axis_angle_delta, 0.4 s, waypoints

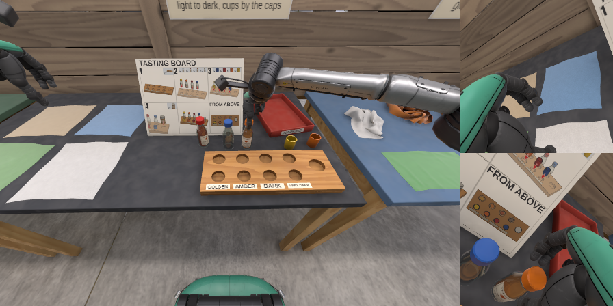R 608 -66 128, 0 0 -100, 100 0 0, 49, tips 15 15 124, 23 79 126, 6 79 125, -10 40 66, -21 39 59. L 522 456 277, 17 7 -98, -89 -42 -18, 56, tips 15 -11 124, 24 -82 125, 6 -82 125, -10 -41 66, -21 -39 60. Base. Head 0 38. Camera 152 0 449, 68 0 -73, 0 -100 0

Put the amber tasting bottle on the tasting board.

right position: 0.0 0.0 0.0; gripper: 3.5; thumb: 0.0 0.7 0.0; index: 0.0 -1.0 0.0; middle: 0.0 -0.9 0.0; ring: 0.0 0.0 0.0; little: 0.0 0.0 0.0
left position: 0.0 0.0 0.0; gripper: 5.5; thumb: 0.0 0.0 0.0; index: 0.0 0.0 0.0; middle: 0.0 0.0 0.0; ring: 0.0 0.0 0.0; little: 0.0 0.0 0.0
base: 0.0 0.0 0.0
